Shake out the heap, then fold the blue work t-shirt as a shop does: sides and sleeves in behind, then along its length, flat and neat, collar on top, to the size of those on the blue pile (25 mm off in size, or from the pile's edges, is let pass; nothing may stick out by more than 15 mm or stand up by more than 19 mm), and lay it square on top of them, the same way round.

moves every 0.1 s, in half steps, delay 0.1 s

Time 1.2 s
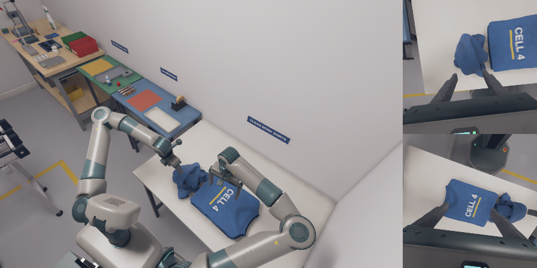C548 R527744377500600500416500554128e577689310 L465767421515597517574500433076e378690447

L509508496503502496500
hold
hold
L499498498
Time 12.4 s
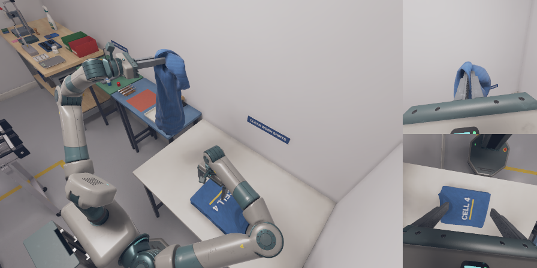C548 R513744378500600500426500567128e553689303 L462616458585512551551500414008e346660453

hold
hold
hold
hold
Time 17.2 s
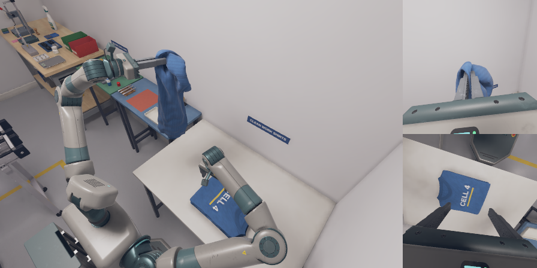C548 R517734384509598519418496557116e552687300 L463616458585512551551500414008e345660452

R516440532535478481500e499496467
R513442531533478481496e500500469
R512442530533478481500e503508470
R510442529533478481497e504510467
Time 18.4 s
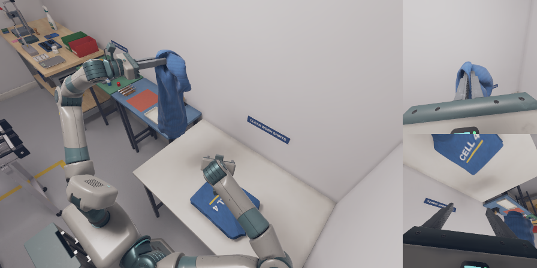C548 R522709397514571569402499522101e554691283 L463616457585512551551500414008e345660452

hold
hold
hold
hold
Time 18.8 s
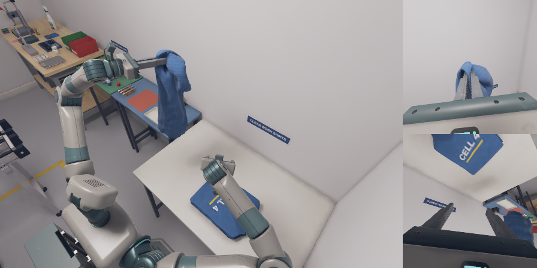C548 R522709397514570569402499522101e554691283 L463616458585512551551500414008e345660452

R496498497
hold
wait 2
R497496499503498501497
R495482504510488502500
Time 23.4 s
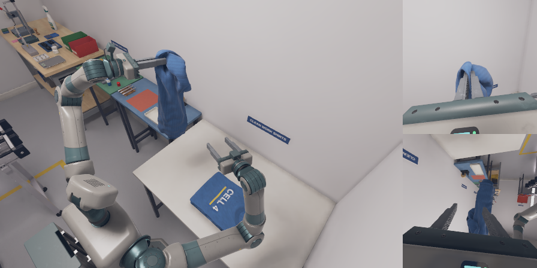C548 R517686405460526588409495460078e551750328 L463616457585512551551500414008e345660452

R497508499487502520500 L499498489502506499500
R497510499485502525500 L498498487502508499500
R496512500483502528500 L500498487500510500500
R496514500480502532500 L499498485500512500500
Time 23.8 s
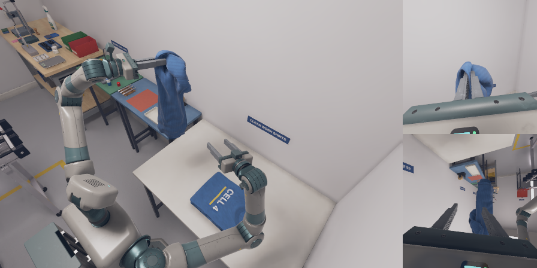C548 R517687405457528586410481461075e551750328 L463616456587512547548500412008e345661453

R494516501477502536497 L501496484500514500500
R494518501476502538500e494512510 L501498484499514498500
R495518503476502538500 L500498482502514499500
R495516503476502538500 L500498482502514499500
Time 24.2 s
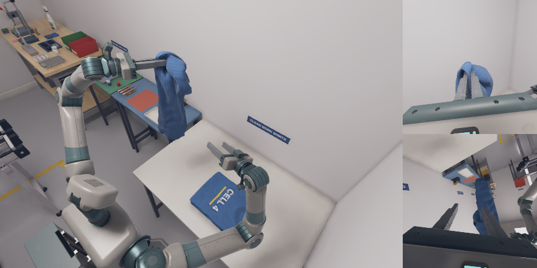C548 R516690405452529583416457467072e551752328 L463616454591512540541500409008e344662454

R494516501476502538500 L498496483502514499500
R494516501476502538500 L498496483499514498500
R492516502476502538497 L500498482500514500500
R492516502476502538500 L500498482500514500500
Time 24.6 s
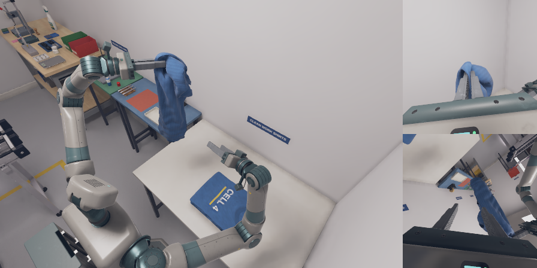C548 R515693406446529579428435476069e550754329 L463616451594512533533500406008e344665456

R492516502476500538500 L500498482500514500500
R492516502476500538500 L499498480500514500500
R492514502476502538500 L500498482500512500500
R490514503476502538500 L500498482502512499500
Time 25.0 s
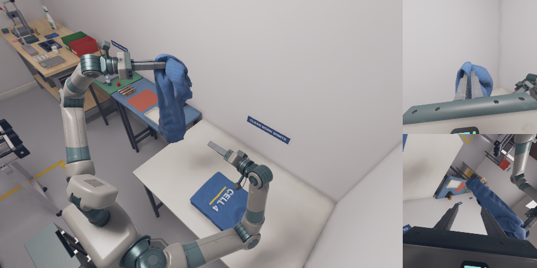C548 R514697407440528575445417487069e549757329 L464616449596512525526500403007e344666457

R490516503476502538497e489524505 L500496482501514497500
R490516503476502538500e489524505 L499496480499514498500
R492516502476502538500e488528503 L498498483500514500500
R492516502476502538500 L498500483500514500500
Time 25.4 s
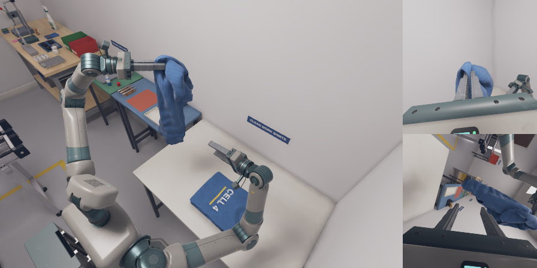C548 R513699408435524572466406501066e548761329 L464616446598512518518500402007e344668458

R492514502476502536500 L497498481500514500500
R490516503472498534500 L499496480500514500500
R489518501468496529497 L499496480502514499500
R489518501464494527500 L500498482502514499500
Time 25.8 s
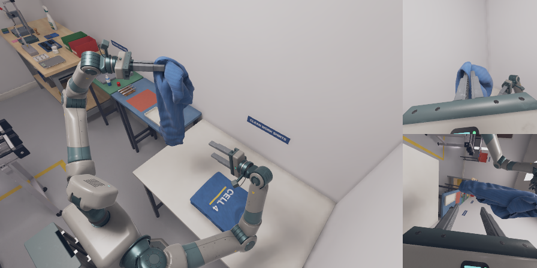C548 R511703409431521569486402516066e547765329 L464616444599512510510500401007e344670459

R489518501463494525500 L498498483499514498500
R488518499463492525500 L498498483499514498500
R488520499463492525500 L497498481500514500500
R487520500463492525500 L499498480500514500500
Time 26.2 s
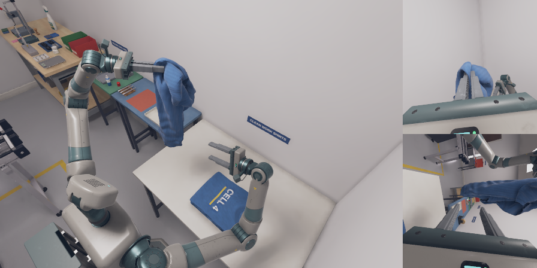C548 R510706409424525561500407537063e547763329 L464616441599512502502500400007e345672461

R487518500463492525500 L499496480500512500500
R487516500463492525500 L499498480500512500500
R487516500462492523497 L497498481502514499500
R485518501462492523500 L497498481502514499500
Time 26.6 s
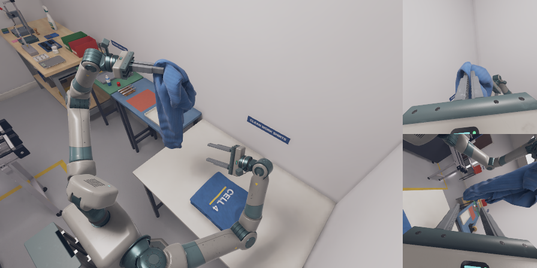C548 R508709409418525551511419558063e547763331 L464616438599512495495500400007e347673462

R486518503462492523500 L498498483499514498500
R486518503463492525500 L500498482499514498500e510508506
R485516501463492525500 L499498480500514500500
R485516501463492525500 L497498481502514499500
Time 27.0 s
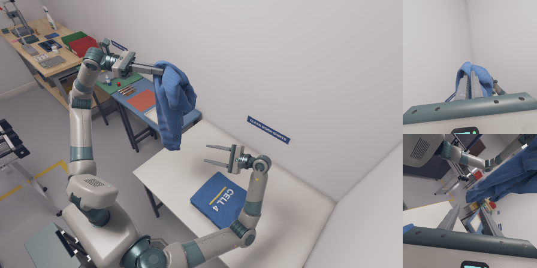C548 R505713410412524541518436575060e546762332 L464617436598512487487500401007e348675463

R483516502463492525500 L497498481500514500500
R484516503463492525500 L497498481500514500500
R484516503463492525500 L498498483500514500500
R486516503462492523500 L497498481500514500500
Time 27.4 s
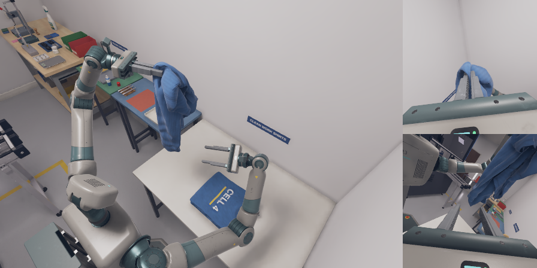C548 R503716411407519532521458588060e544764334 L464617433597512479479500402007e350676464

R486514503464492522500e486516516 L497498481500514500500e525514510
R486512503466494521500 L499496480502512499500e536518514
R486512503468494520500 L498498483499512498500e546524517
R487510502471494519500 L499498485499510498500e551526517
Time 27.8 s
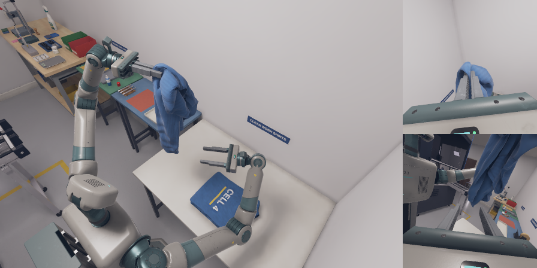C548 R500719412404512524522481596060e543766336 L464616431595512472471500404007e354677465

R489510501477496516500 L500498487500508500500e549524514
R491506500482496513500 L499498489500508500500e543518510
R491504500485498510500 Le533516508
R495502498490498507500 L496496493
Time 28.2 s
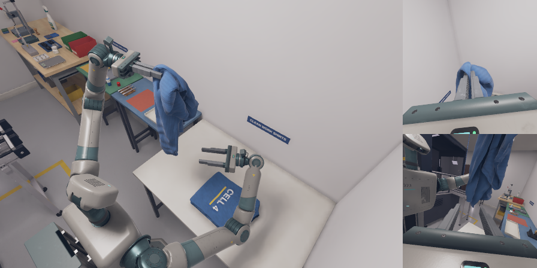C548 R499720413402507520520497598060e541769337 L464617429593512467466500406007e361681468

L497498495
hold
hold
hold
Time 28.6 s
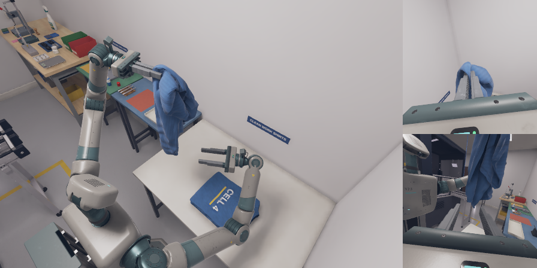C548 R498721413402505519519500598060e541770337 L464617429593512466466500406007e363682468

hold
hold
L499498494
hold
hold
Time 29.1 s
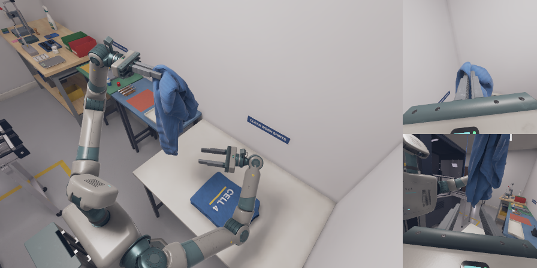C548 R498721413402505519519500598060e541770337 L464617429593512466466500406007e363682468

hold
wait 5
R486512507502498504497
R470524517502498508495
R453538527502496513500
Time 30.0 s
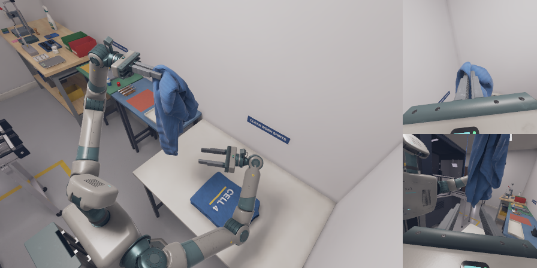C548 R498721413402505519519500598057e540770337 L464617429593512466466500406007e363682468

R442540533503496516500
R437538535504496518500
R433532537504496518497
R434520539504496518500
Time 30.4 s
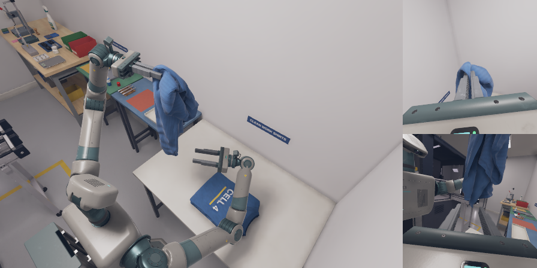C548 R489728419401496517517500599055e533779341 L464617429593512466466500406007e363682468

R434512539502496517500
R432504533
R428498526
R421492516501500502500
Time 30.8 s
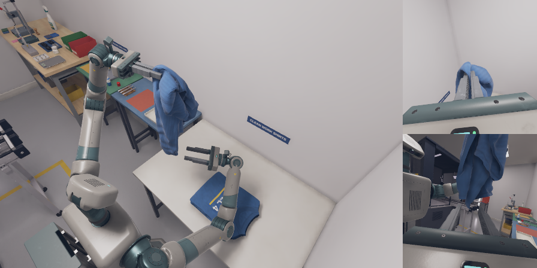C548 R478731425402486514514500599052e524785346 L464617429593512466466500406007e363682468

R418488509
R423484502
R435482499
R458486496
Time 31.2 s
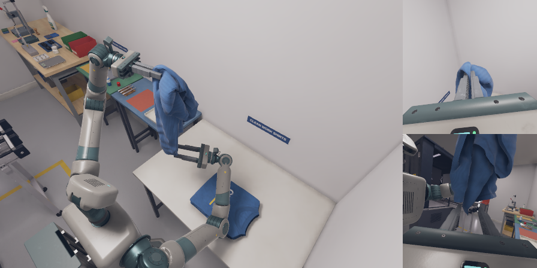C548 R464730428402485514514500599052e519788350 L464617429593512466466500406007e363682468

hold
hold
hold
hold
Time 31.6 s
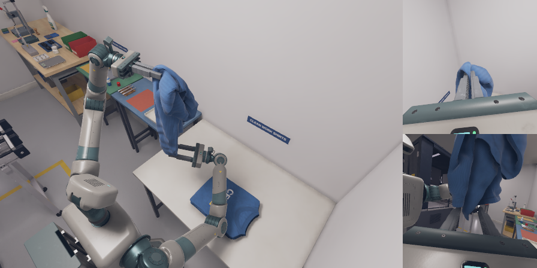C548 R459728428402485514514500599052e518789351 L464617429593512466466500406007e363682468

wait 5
R501498497500500500460
R499498498500500500460
R498498496500500500460
hold
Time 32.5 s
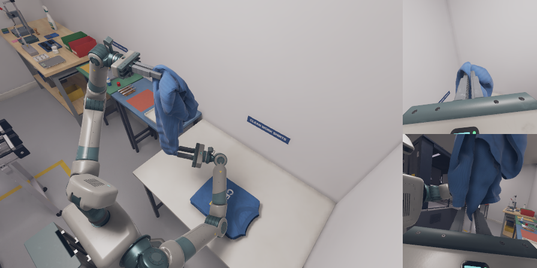C548 R459728428402485514514500599013e518789351 L464617429593512466466500406007e363682468

R500498496
hold
hold
hold
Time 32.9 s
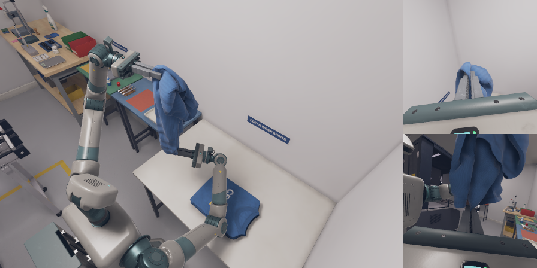C548 R459728428402485514514500599003e518789351 L464617429593512466466500406007e363682468

hold
L500496496
R500492496 L500492496
R500484496e497486504 L499484494e507490501
R500472496e497474504 L499472494e505478502
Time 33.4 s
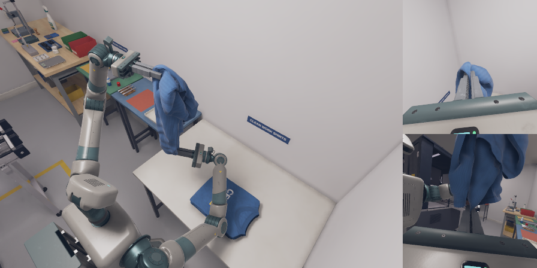C548 R459728428402485514514500599003e518789351 L464616429593512466466500406007e363682468

R498462496e496462502 L499460494e504466503
R498452496e499452503 L500450496e504456503
R499442498e500444504 L500442496e506448499
R501434497e503440505 L500434496e508444498
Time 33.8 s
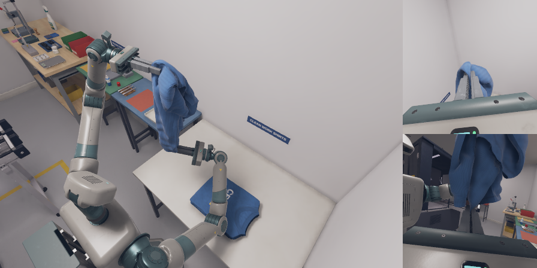C548 R459722428402485514514500599003e517783351 L464611429593512466466500406007e363676468

R501436497e503440505 L500436496e508444498
R500440496e502444504 L500440496e506448499
R500448496e498450501 L500448496e505454502
R500448496e498450501 L500448496e504454503
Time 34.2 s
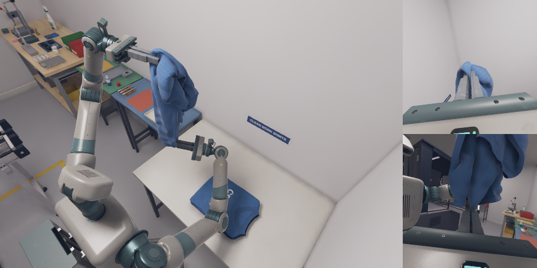C548 R459712428402485514514500599003e518773351 L464600429593512466466500406007e364666468

R500446496e498448501 L500446496e504452503
R500446496e498446501 L499446494e504452503
R500446496e500446500 L499446494e504450503
R500444496e501444502 L499444494e503450501
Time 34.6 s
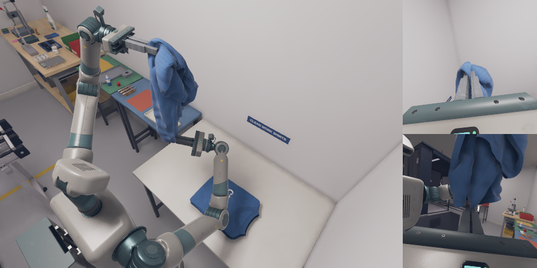C548 R459703428402485514514500599003e518765351 L464591429593512466466500406007e364657468

R501446497e501446502 L500446496e503450501
R501448497e499448503 L502448495e504452503
R500448496e499448503 L502448495e505452502
R498448496e498448501 L500448496e505454502
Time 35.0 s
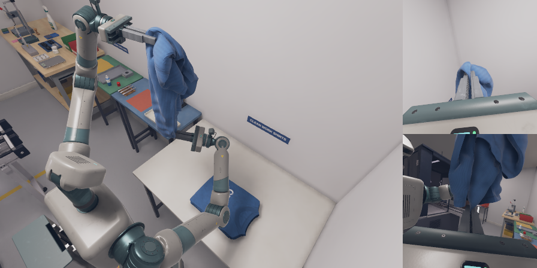C548 R459694428402485514514500599003e518755351 L464582429593512466466500406007e364648468

R500446496e499448503 L499446494e505452502
R500446496e499448503 L499446494e505452502
R500448496e499448503 L499446494e504452500
R500448496e501448502 L500448496e504454503
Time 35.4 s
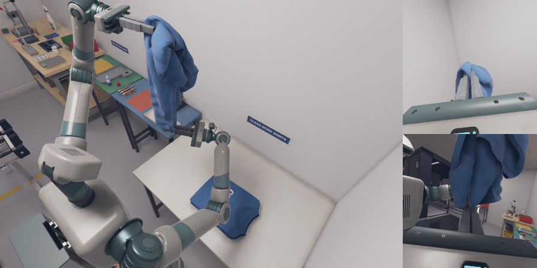C548 R459685428402485514514500599003e518747351 L464573429593512466466500406007e364639468

R500448496e501448502 L500448496e504452503
R500448496e498448501 L500448496e504452503
R500446496e499446503 L500446496e504450503
R500446496e499446503 L499444494e505450502
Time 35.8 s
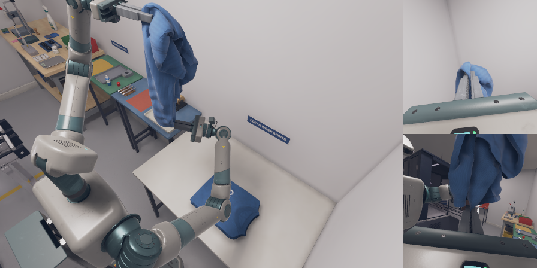C548 R459676428402485514514500599003e518738351 L464565429593512466466500406007e364630468

R500450496e498448501 L499448494e504454503
R500458496e497452499 L501456493e501460506
R500468496e497464499 L502468495e500470504
Re498476501 Le500484504
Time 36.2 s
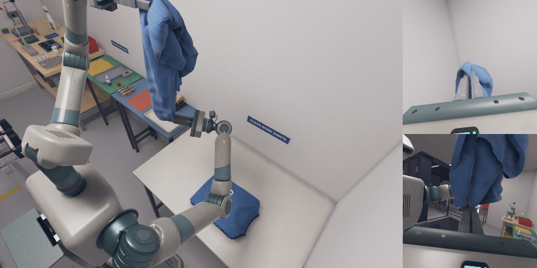C548 R459668428402485514514500599003e518729351 L464556429593512466466500406007e364622468

L500490496
hold
hold
R500496496
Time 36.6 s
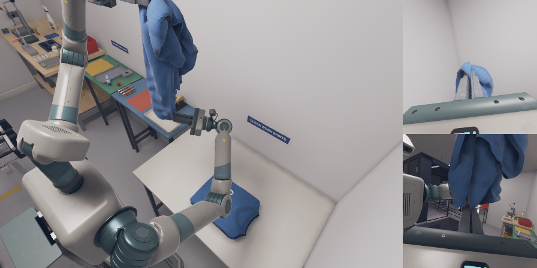C548 R459666428402485514514500599003e517727351 L464554429593512466466500406007e363619468

hold
hold
hold
hold
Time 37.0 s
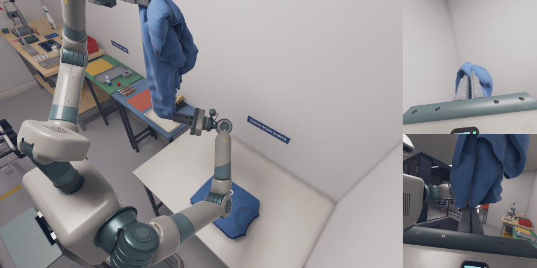C548 R459666428402485514514500599003e517727351 L464554429593512466466500406007e363619468

hold
hold
hold
hold
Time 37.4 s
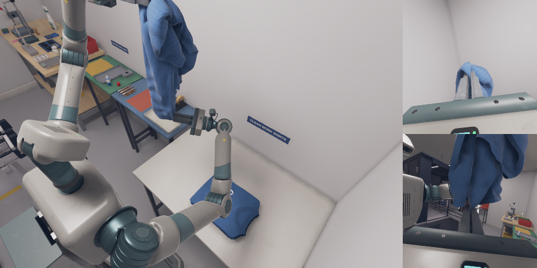C548 R459666428402485514514500599003e517727351 L464554429593512466466500406007e363619468

hold
hold
hold
hold
